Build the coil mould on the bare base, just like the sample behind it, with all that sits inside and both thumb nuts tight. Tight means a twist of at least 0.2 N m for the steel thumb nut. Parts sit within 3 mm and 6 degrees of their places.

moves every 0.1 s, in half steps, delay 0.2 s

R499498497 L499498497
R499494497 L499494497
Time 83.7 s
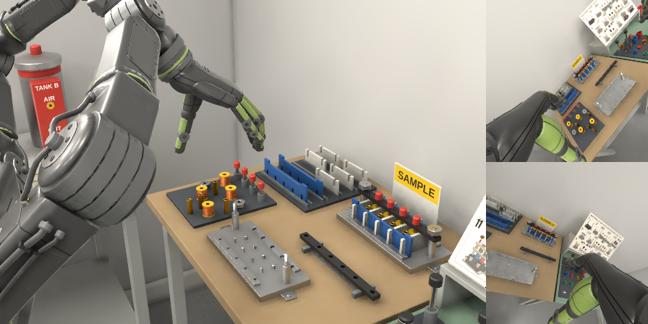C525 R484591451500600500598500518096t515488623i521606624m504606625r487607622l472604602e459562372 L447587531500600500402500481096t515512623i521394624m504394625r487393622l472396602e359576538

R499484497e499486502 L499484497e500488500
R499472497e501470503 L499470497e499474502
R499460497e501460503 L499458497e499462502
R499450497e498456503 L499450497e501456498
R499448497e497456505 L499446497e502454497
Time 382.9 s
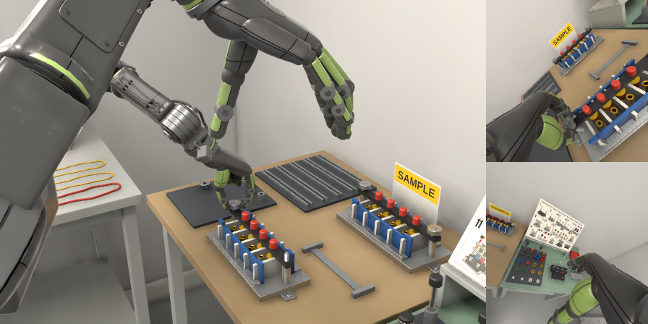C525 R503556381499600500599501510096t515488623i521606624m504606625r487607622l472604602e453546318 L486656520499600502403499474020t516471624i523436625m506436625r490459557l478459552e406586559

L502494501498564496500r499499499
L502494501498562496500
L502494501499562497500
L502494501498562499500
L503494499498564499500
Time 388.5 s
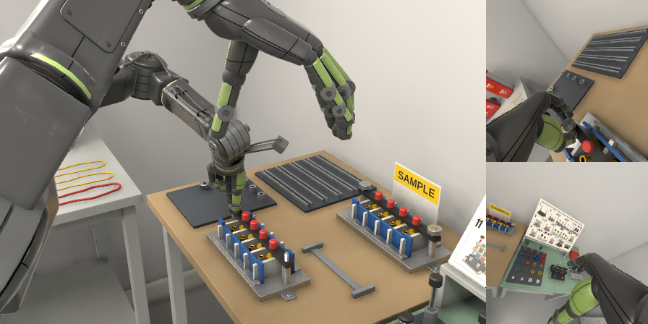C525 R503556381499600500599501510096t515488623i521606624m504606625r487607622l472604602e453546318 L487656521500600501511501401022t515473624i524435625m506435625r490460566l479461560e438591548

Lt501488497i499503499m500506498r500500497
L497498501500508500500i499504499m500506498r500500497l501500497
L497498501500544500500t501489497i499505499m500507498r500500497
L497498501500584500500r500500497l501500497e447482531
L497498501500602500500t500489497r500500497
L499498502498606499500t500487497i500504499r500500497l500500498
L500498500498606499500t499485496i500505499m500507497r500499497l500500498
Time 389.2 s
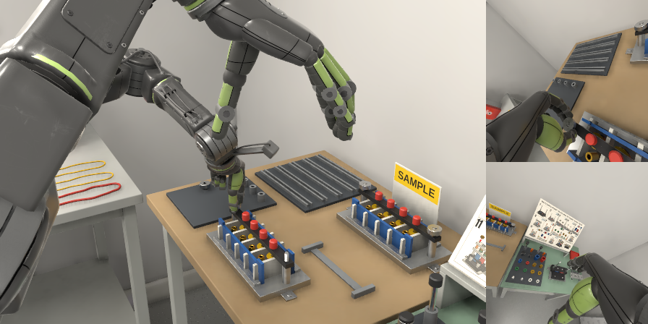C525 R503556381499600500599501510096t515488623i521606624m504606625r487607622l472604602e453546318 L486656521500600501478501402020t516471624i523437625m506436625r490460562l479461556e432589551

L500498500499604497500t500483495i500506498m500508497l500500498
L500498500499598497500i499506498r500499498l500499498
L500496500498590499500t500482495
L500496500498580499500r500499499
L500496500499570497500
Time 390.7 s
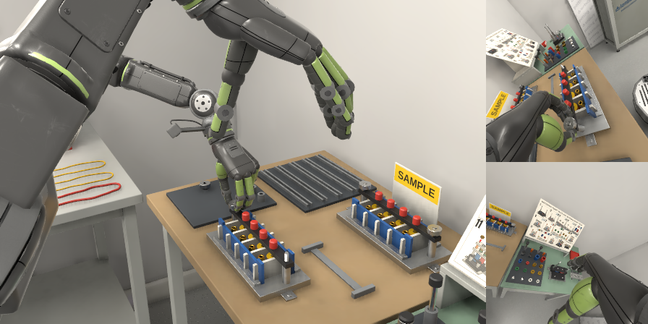C525 R503556381499600500599501510096t515488623i521606624m504606625r487607622l472604602e453546318 L486657521500600502436498577019t517470624i524436625m506437625r490457556l478459551e405585559

L502494497499606502500
L502494497500608500500
L502494497500606500500e593500460
L500494496499598502500
L500494496499562502500
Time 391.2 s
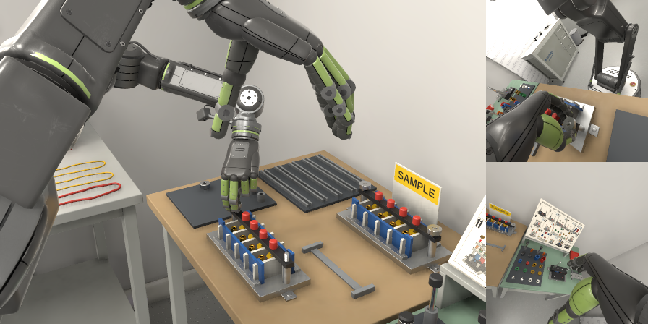C525 R503556381499600500599501510096t515488623i521606624m504606625r487607622l472604602e453546318 L486657521501600501532498595019t516470624i524436625m506436625r490457556l478459551e427587554

hold
Lt494485495m500509496
hold
Lt495488496i500506498m500507497
L499496497500502500500t498496499i500502499m500502499
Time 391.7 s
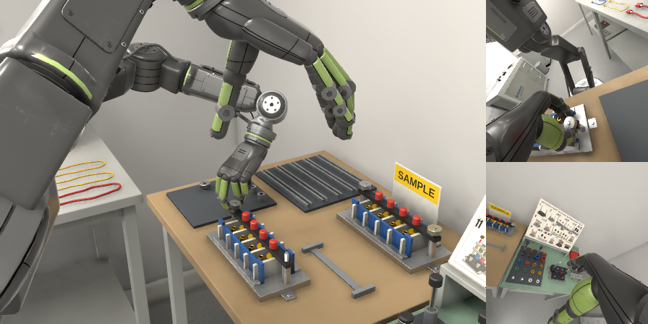C525 R503556381499600500599501510096t515488623i521606624m504606625r487607622l472604602e453546318 L486656521500600500571499570019t518470624i524435625m506437625r490457556l478459551e437587548

Lt500501500i500499500m500499500
Lt500503500i499497500m500497500
L498496499502492501500t499505500i500495500m500495500
L498498499502454501500t497505500i500494500m500493500r500500503l500500503
L497498498500412500500i500498500m500495500r500501503l500501503e441498533
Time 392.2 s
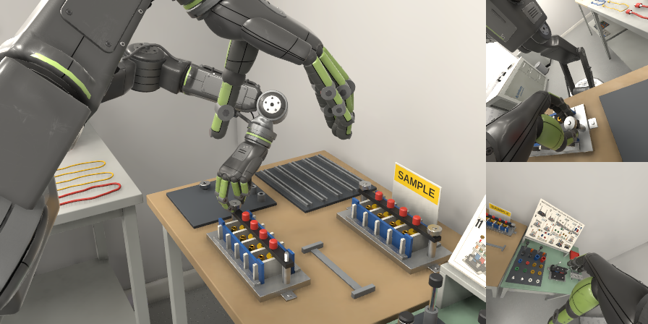C525 R503556381499600500599501510096t515488623i521606624m504606625r487607622l472604602e453546318 L487656521500600500572500570023t519472624i524433625m506435625r490457556l478459551e437587548

L495498501500394500500r500502507l501502506
L496496502498390499500t499501500r500501503l500501504
L497496501498388499500t499500500r500500502
L498498499500392500500m501501500r500500502l500500502e410490523
L498498499500404500500
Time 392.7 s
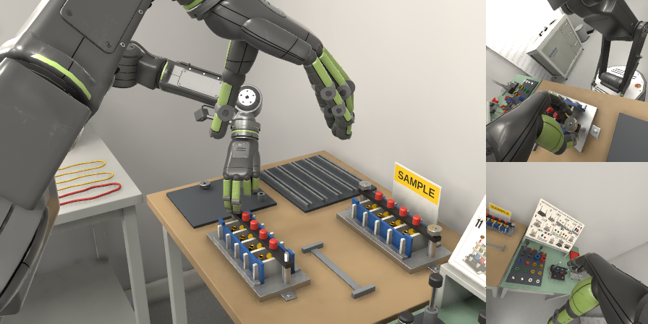C525 R503556381499600500599501510096t515488623i521606624m504606625r487607622l472604602e453546318 L486656521500600501504499600033t516477624i524429625m506429625r490459562l478460557e421586556

L499498497501418498500r500500502
L498500499501424498500r500500502l501500501
L497498498498430499500
L497496498498436499500
L497498498500438500500r500501501
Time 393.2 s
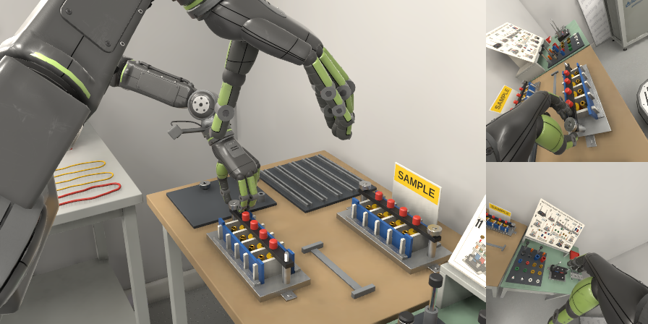C525 R503556381499600500599501510096t515488623i521606624m504606625r487607622l472604602e453546318 L486657521499600502431498572032t516477624i524430625m507429625r490459564l478460558e402585560

L498498499500438500500
L498498499500436500500
L499498497500436500500
L501498498501432498500
L500498500503418499500
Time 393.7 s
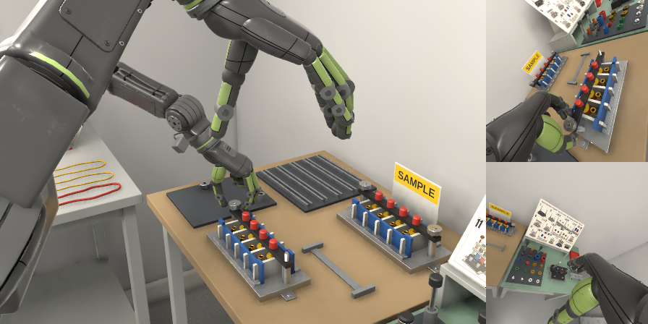C525 R503556381499600500599501510096t515488623i521606624m504606625r487607622l472604602e453546318 L486657521499600501401499513032t516477624i524430625m507430625r490460566l479460559e398585560

L500498500500410500500
L500496500500438500500
L498498499
L497498498502496501500
hold
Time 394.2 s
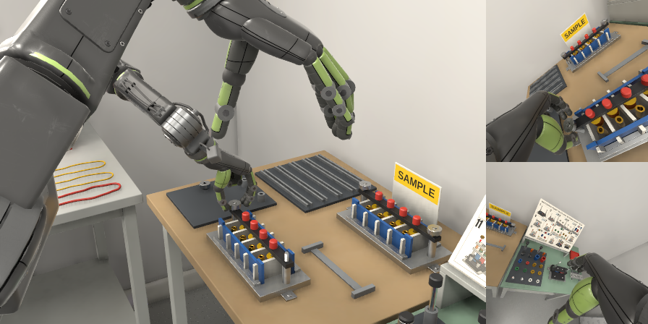C525 R503556381499600500599501510096t515488623i521606624m504606625r487607622l472604602e453546318 L487656521500600500413500451032t516477624i524430625m507430625r490460566l479460559e410587559

hold
hold
hold
L497496498
L494496499498500499500t499496500i500503500m500505500
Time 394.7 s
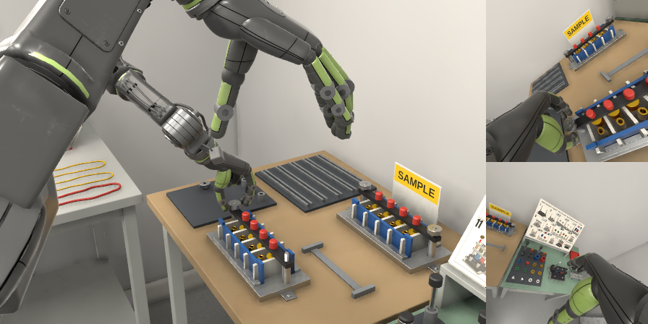C525 R503556381499600500599501510096t515488623i521606624m504606625r487607622l472604602e453545318 L486656521500600501416501447032t515477624i524430625m507430625r490460566l479460559e411587558

hold
Lt500496500i500503500m500505500
Lt500496500i500503500m500505500
Li500503501m500505500
Lt500501500i500504500m500500499
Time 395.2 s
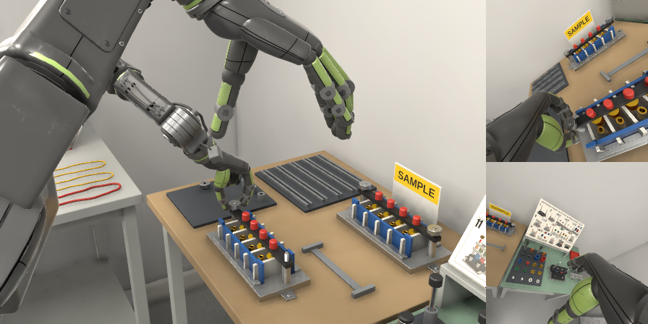C525 R503556381499600500599501510096t515488623i521606624m504606625r487607622l472604602e453546318 L486656521500600500416500446024t515473624i524433625m507435626r490460566l479460559e410587558

Lt501495499i500501499m499504498
Lt502482495i499507498m499510496r500499498l500500499
Lt503471489i498512496m499515494r500500497l500500497
Lt502477492i498510497m499512495r500500497
Li499511496r500500497l501499498
Li499511497r500500497l501499498
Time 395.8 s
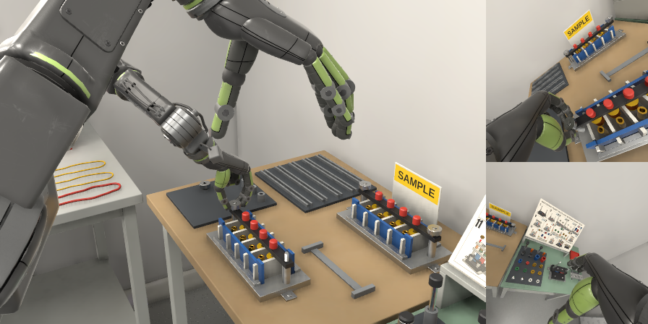C525 R503556381499600500599501510096t515488623i521606624m504606625r487607622l472604602e453546318 L486656521500600500415500447019t515470624i523435625m506437625r490460564l478460557e410587558

Lr500500497l501499498
Lr500500497l500500498
hold
L498496499500502500500r500499497l500500498
L498496499500516500500
L499496497500530500500
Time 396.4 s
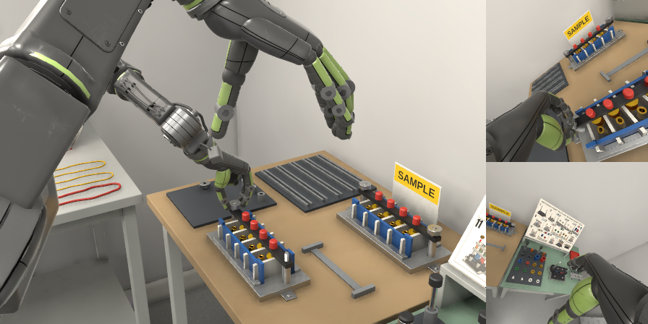C525 R503556381499600500599501510096t515488623i521606624m504606625r487607622l472604602e453546318 L486656521500600500415500447018t514470624i524435625m505437625r490460559l479460554e410587558

L499496497500536500500r500499499l500499499
L499496497501538498500
L499496497499540497500t500476491i498511496r499499499l500499499
L500496496498540499500t499473490i498513496m501512495r499499499
L500496496500538500500t498471488i498515495m501513495
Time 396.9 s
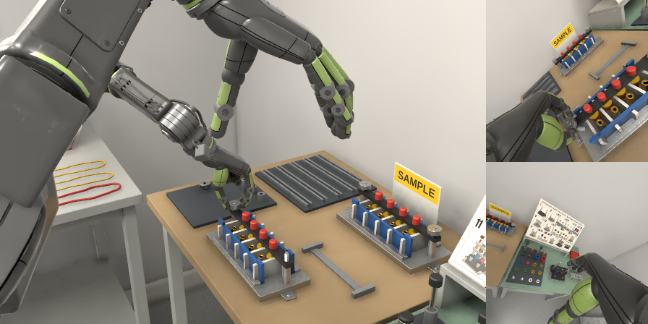C525 R503556381499600500599501510096t515488623i521606624m504606625r487607622l472604602e453546318 L486656521500600501406500467018t517470624i524436625m505438625r490459557l478459552e404586559

L500496493501538498500t497469487i498516494m501513494r500499500
L501496491498538499500t495469487
L499494490498540499500
L499494490498540499500
L499494490498538499500t493469486
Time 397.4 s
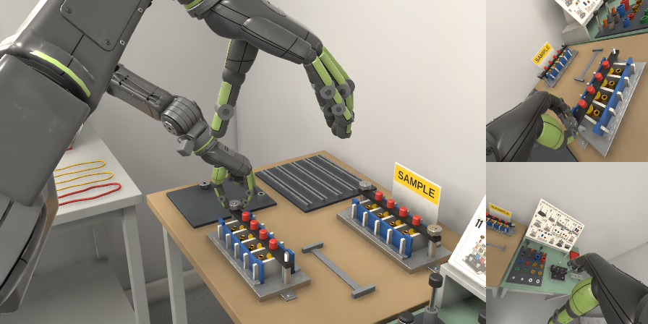C525 R503556382499600500599501510096t515488623i521606624m504606625r487607622l472604602e453546318 L486656521500600501400500505017t521470624i524436625m506440625r490457556l478458551e398586560

L497494489498524499500
Lt490469486m500511495
L498494487500504500500
Lt489469486
L498494487500506500500
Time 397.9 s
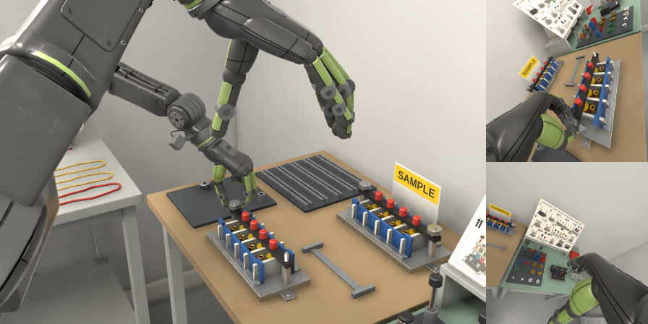C525 R503556382499600500599501510096t515488623i521606624m504606625r487607622l472604602e453546318 L486656522501600500404500529016t523469624i524435625m506441624r490457556l478458551e397585560

L498494487498520499500t487469486
L498494487498532499500
L498494487500524500500
Lt486469486
hold
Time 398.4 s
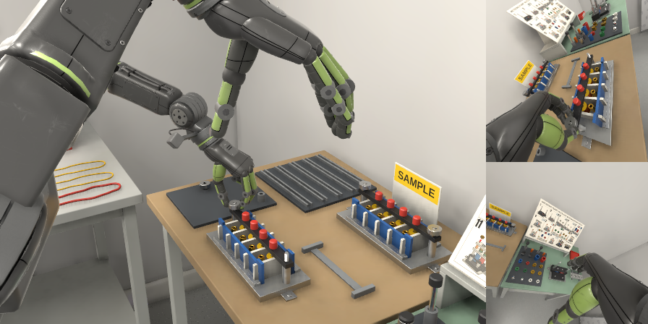C525 R503556381499600500599501510096t515488623i521606624m504606625r487607622l472604602e453546318 L486656522501600500408501540016t522469624i524435625m505440625r490457556l478458551e397585560

hold
L497494489t493484495i499508498m501506498
Lt501500500i500501500m500501500
L497496489t500502500i500498500m500498500
Lt499504500i500496500m500495500
Lt496506500i500492500m500490500r500501502l500501501
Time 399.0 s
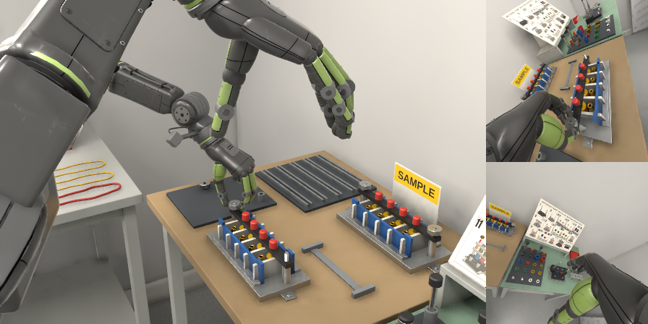C525 R503556381499600500599501510096t515488623i521606624m504606625r487607622l472604602e453546318 L486656522501600501410500543018t523470624i524435625m505440625r490457556l478458551e397585560

L497498498t494506499i500496500m501490499r500502504l501502505
Lt494503500i500499500m501494500r500501503l500501503
Lr500501506l501502503
Ll501502503
Lt499499500r500501505
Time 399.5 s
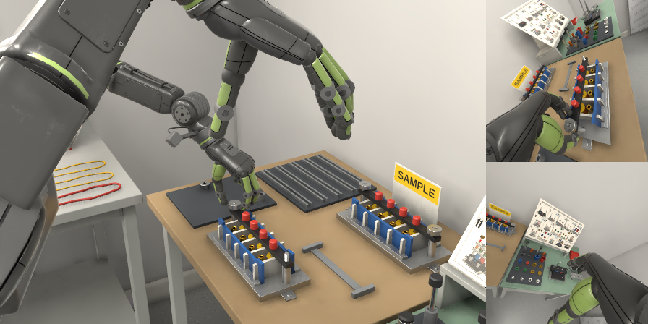C525 R503556381499600500599501510096t515488623i521606624m504606625r487607622l472604602e453545318 L486656520501600500410500544034t518478624i524429625m506429625r490459560l478460555e398585560

L497492498r500500502
L497474498500498500500r500500502l500500501
L496458502500494500500t499502500i500497500m500498500l500500501
L490460517500482500500
L484470530500470500500l500499501
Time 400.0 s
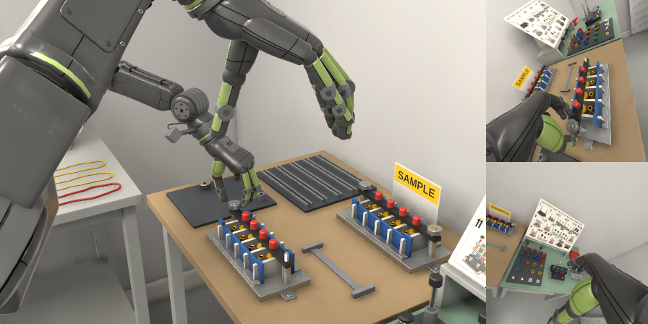C525 R503556381499600500599501510096t515488623i521606624m504606625r487607622l472604602e453546318 L486654520501600500410500543033t516477624i524429625m506429625r490460565l479462558e397585560

L484484535500466500500t500501500
L484492535500464500500
L484498535500464500500
L484502535500464500500
L485502533500464500500e479506497
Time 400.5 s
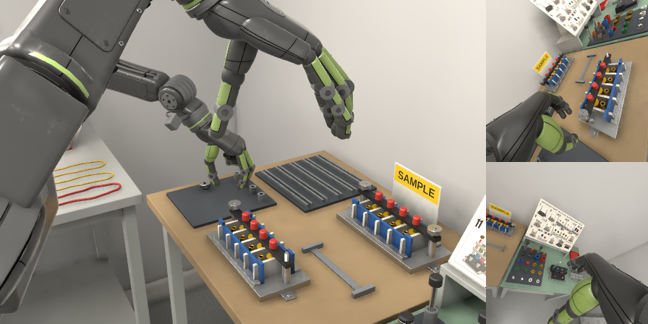C525 R503556381499600500599501510096t515488623i521606624m504606625r487607622l472604602e453546318 L482647529501600500401501515037t515479624i524426625m506427625r490460566l478461559e389584559

Re502504501 L484502535500464500500e480508498
L482504534500464500500
L484504535502462501500
L484508535502464501500
L485506533500464500500
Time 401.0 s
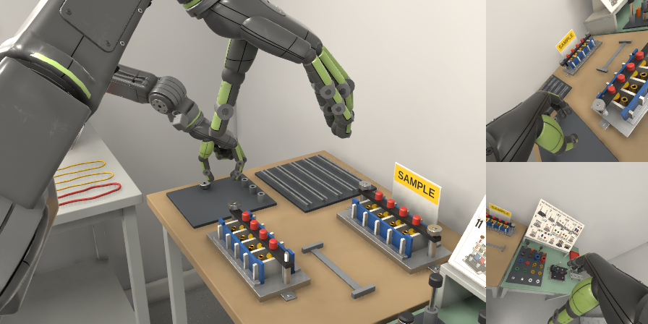C525 R503556381499600500599501510096t515488623i521606624m504606625r487607622l472604602e453546318 L479648538501600500401501484037t515479624i524426625m506427625r490460566l478461559e383585559

L482506534500464500500
L482506534502464501500
L484506535502464501500
L484506535500464500500
L484506535500464500500
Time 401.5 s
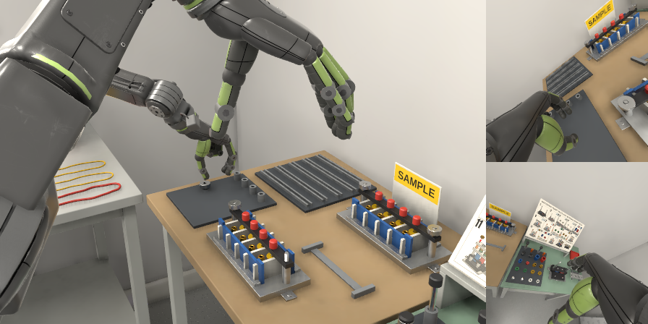C525 R503556381499600500599501510096t515488623i521606624m504606625r487607622l472604602e453546318 L475651548501600500413501451037t515479624i524426625m506427625r490460566l478461559e381584558

L484508535502462501500
L485508533502462501500
L483508532500464500500
L485510533501466498500
L484512535503464499500
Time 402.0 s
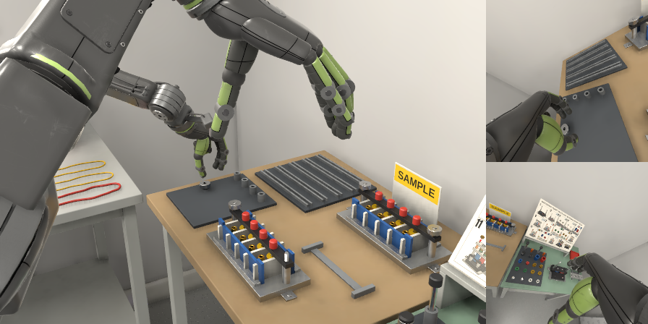C525 R503556381499600500599501510096t515488623i521606624m504606625r487607622l472604602e453546318 L470654559501600501439501421037t515479624i524426625m506427625r490460566l478461559e382584559

L484514535502462501500
L483518532500464500500
L485524529500470500500
L488528523500476500500
L493524512500486500500
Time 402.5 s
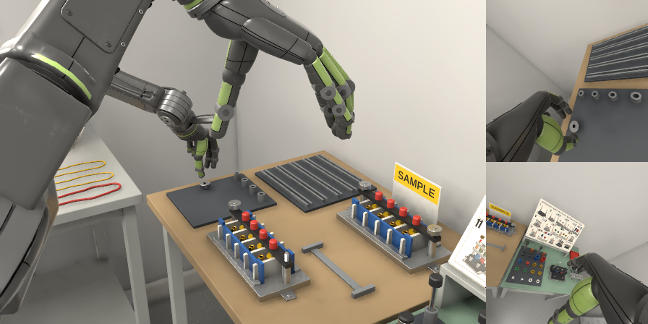C525 R503556381499600500599501510096t515488623i521606624m504606625r487607622l472604602e453546318 L466659569501600501469502405038t515479624i524426625m506427625r490460566l478461559e386585559

L496516502500494500500
L497508498
hold
hold
hold
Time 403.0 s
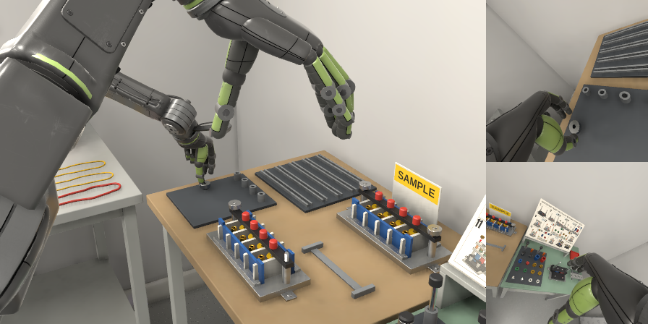C525 R503556381499600500599501510096t515488623i521606624m504606625r487607622l472604602e453546318 L465664572501600501478501403038t515479624i524426625m506427625r490460566l478461559e389585559

hold
hold
L499496497
L499494497
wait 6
L498506496502500501500
L498514496
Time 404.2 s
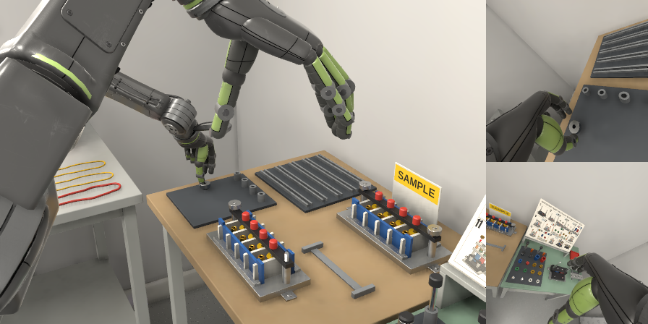C525 R503556381499600500599501510096t515488623i521606624m504606625r487607622l472604602e453546318 L465664572501600501477501403038t515479624i524426625m506427625r490460566l478461559e389585559

L498518496
L498518499
L498514499500500500500
L498508499
hold
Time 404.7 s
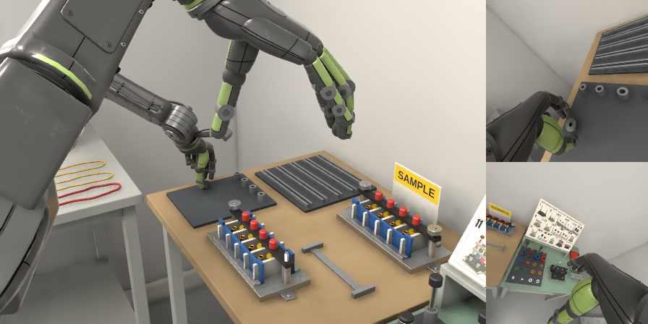C525 R503556381499600500599501510096t515488623i521606624m504606625r487607622l472604602e453546318 L465668571500600502477502403038t515479624i524426625m506427625r490460566l478461559e391586560

hold
Lt500495500i500504500m500505500
L499498497
Lt500495500i500504500m500505500
Lt500496500i500504500m500505500
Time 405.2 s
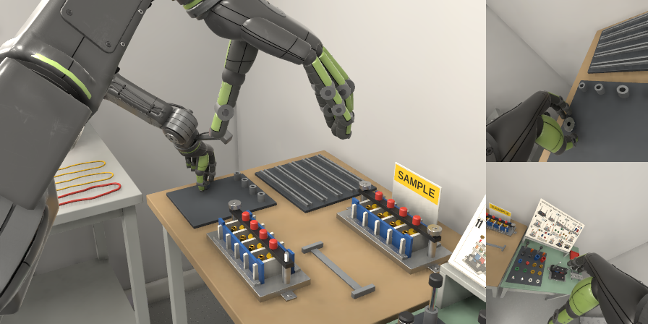C525 R503556381499600500599501510096t515488623i521606624m504606625r487607622l472604602e453546318 L465669572500600502477502403033t515477624i524429625m506429625r490460566l478461559e392586560

Lt500496500i500504500m500505500
Lt500496500i500504500m500505500
Lt500501500i500504500m501500500
Li500505500
Lt500499500i499500500m500502499
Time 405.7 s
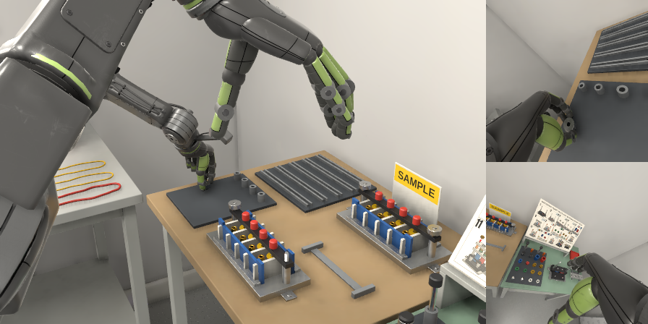C525 R503556381499600500599501510096t515488623i521606624m504606625r487607622l472604602e453546318 L465670572500600502477502403023t515472625i524434625m506435626r490460566l478461559e392586560

Lt500493499i499500500m500504499r500500499
Lt501492499r500500497l501500498
Li500501499
Lt500495499i500502499r500500497l501500497
L498498499r500500497
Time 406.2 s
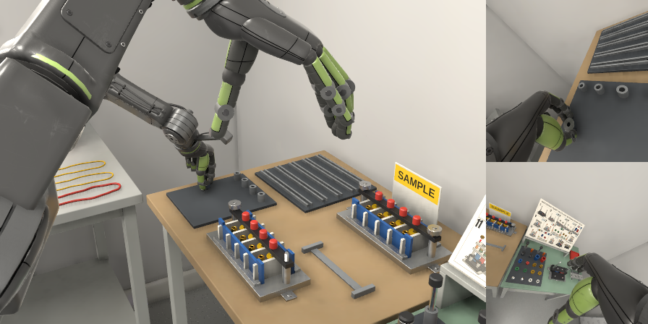C525 R503556381499600500599501510096t515488623i521606624m504606625r487607622l472604602e453546318 L465670571500600502477502403022t515472625i523435626m507435626r490460565l479461559e392586560

Ll500499498
Lr500499498
Lt499494499l500499499
L497494498
L497476498
L499454497
L504436486
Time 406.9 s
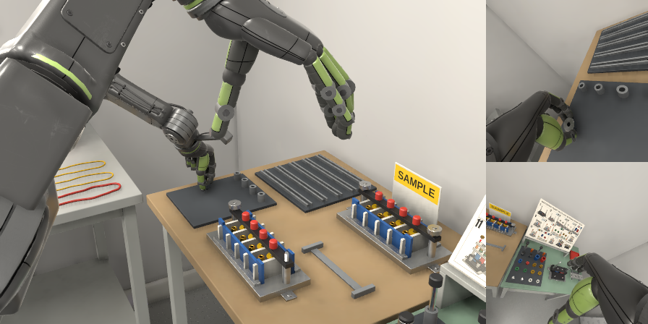C525 R503556381499600500599501510096t515488623i521606624m504606625r487607622l472604602e453546318 L465669571500600502477502403022t515472625i524435625m507435626r490459560l479460555e392586560

L510430471
L522440448t500494498m499505498r500499499
L532458426l500500499
L539472414t501493498i500503499r500499498
L540478410t500494499i500503500l500500499
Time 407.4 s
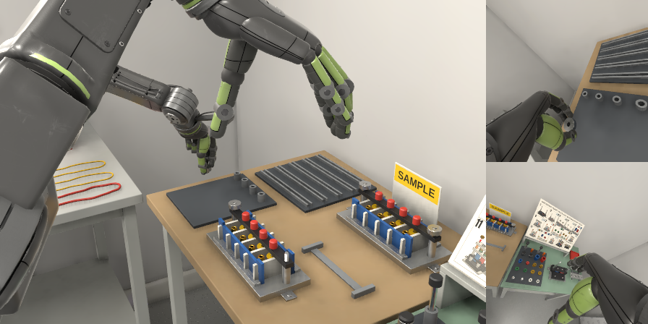C525 R503556381499600500599501510096t515488623i521606624m504606625r487607622l472604602e453546318 L468655565500600502477502403021t515472625i524435625m506435626r490459560l479460555e391585560

L539482407i500502500
L541482408e590500489
L540484410r500500501e592496482
L541482408e594500474
L539484407t500493498r499500500e593502469
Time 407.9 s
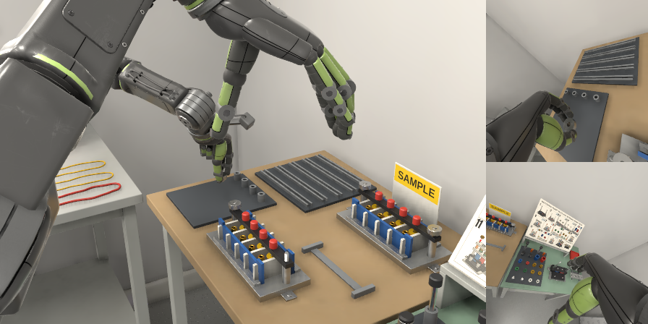C525 R504556381499600500599501510096t515488623i521606624m504606625r487607622l472604602e453546318 L478649543500600502478502403021t515472625i524436625m506435625r490458558l478459553e411586558

L541484408e592498462
L541484408i499502499e589500455
L542484406497500501500t499494499e590482446
Re500498500 L539484407t499493498r500500499e589460436
L541482408l500499499e581444430
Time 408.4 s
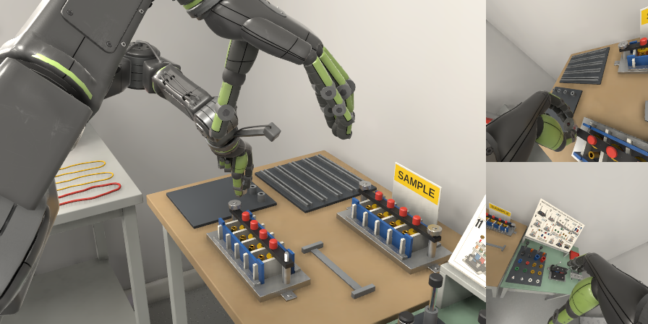C525 R503556381499600500599501510096t515488623i521606624m504606625r487607622l472604602e453546318 L491645516501600502478502403021t515471624i524436625m506435625r490458559l478459553e437586548

L538484409e576442419
L537482410e567446414
L540484412e559460412
L537494417e549472413
L533504424e540490424
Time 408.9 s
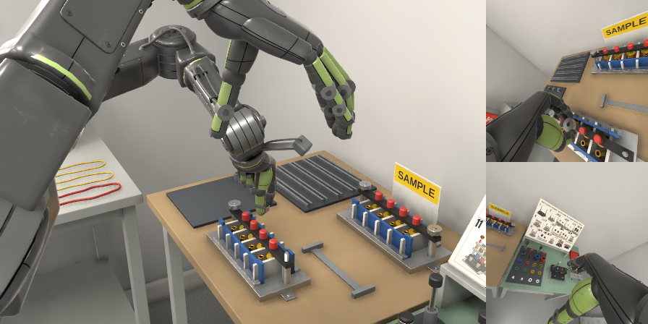C525 R503556381499600500599501510096t515488623i521606624m504606625r487607622l472604602e453546318 L503641490501600501478501403021t515471624i523436625m506435625r490458558l478459552e459572528

L528512437e532510438
L516528461e521522461
L505536484e511524481
L498532499499500497500t500494499i500502500l501500500e506516490
L496520502t500495499i500501500e503510495
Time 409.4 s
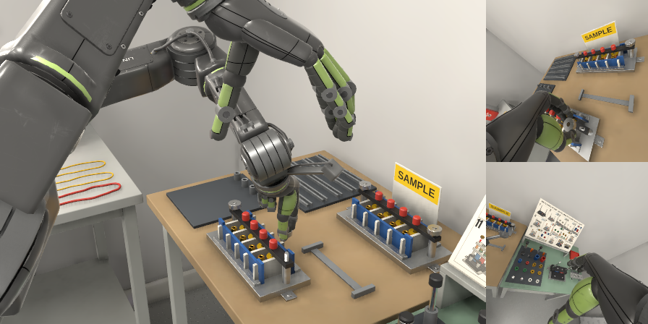C525 R503556380499600500599501510096t515488623i521606624m504606625r487607622l472604602e453546318 L512644471500600501478501403021t515471624i523436625m506435625r490458558l478459552e469571509

L496508502r500500501l501501501e502506497
Lm501504499e501504498
hold
hold
hold
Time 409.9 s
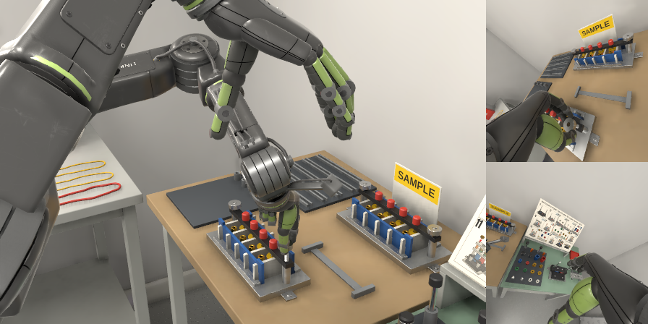C525 R503556381499600500599501510096t515488623i521606624m504606625r487607622l472604602e453546318 L512649471501600501478501403021t515472624i524436625m506435625r490458559l479459553e470574507

hold
L498498503
L497500505
hold
hold
hold
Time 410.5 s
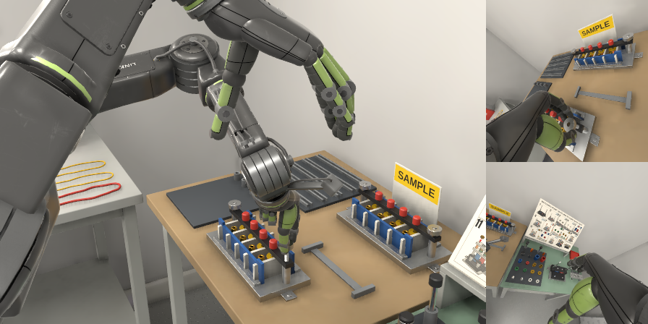C525 R503556381499600500599501510096t515488623i521606624m504606625r487607622l472604602e453546318 L512649471501600501478501403021t515472624i524436625m507435626r490458559l479460553e470574508

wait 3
L501500503503500502500
L502502501505500503500
L500506500
L499508502
L499508502
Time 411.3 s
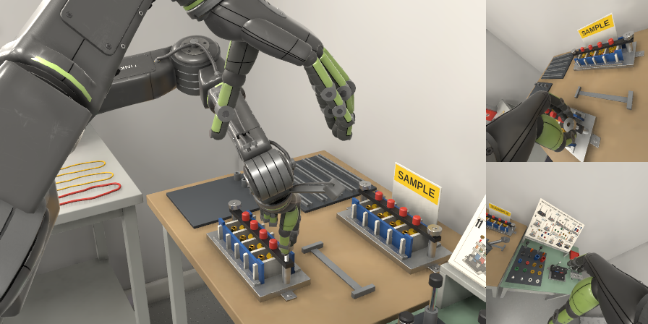C525 R503556381499600500599501510096t515488623i521606624m504606625r487607622l472604602e453546318 L512650472500600503478503403021t515472624i524436625m507435626r490458559l479460553e471575507

L499508502
L496512502
L496516502
hold
hold
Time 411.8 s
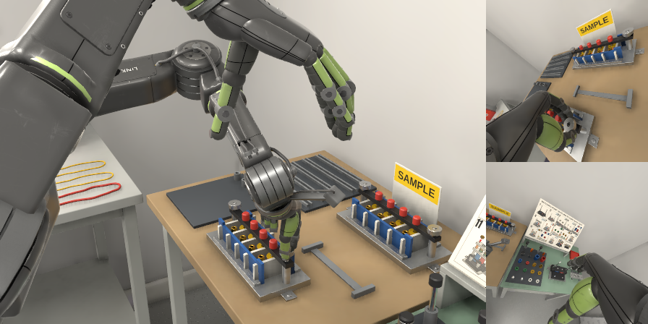C525 R503556381499600500599501510096t515488623i521606624m504606625r487607622l472604602e453546318 L512653472500600503478503403021t515472624i524436625m507435626r490458559l479460553e471576506

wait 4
L497500501498500499500t501491498i500503499m499506497
L496500502497508498500t501487497i499505499m499508497r500500499
L496500502496546500500m499508497r500499498l500499499
L498498503498584499500i499505499m500508497l500499498e477474551
L499498502498602499500r500499498
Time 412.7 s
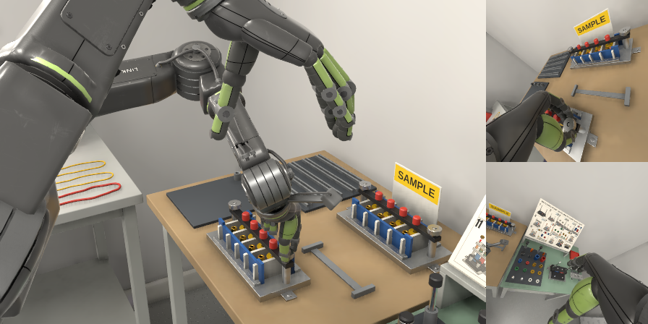C525 R503556381499600500599501510096t515488623i521606624m504606625r487607622l472604602e453546318 L512655472501600502471502404020t515471624i524436625m506436625r490458559l479459553e471577507

L499498502500604500500t500485496m500508497e461474565
L499498502500606500500t500483495i499506498m500509496
L499498502500606500500t500481494m500509496e448484572
L499498502498606499500t499481494i499506498
L500496500498602499500e455482548
